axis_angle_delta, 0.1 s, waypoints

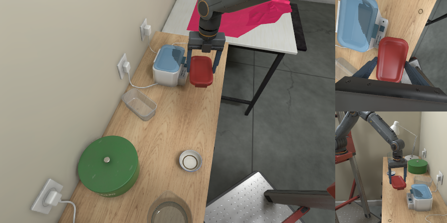R 696 64 143, 1 -1 -100, -56 -83 0, 97. Camera 223 503 728, 49 -29 -82, -50 -86 0

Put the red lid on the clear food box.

position: 1.2 2.9 3.4; rotation: 0.00 0.00 1.00 9.0; gripper: 9.2
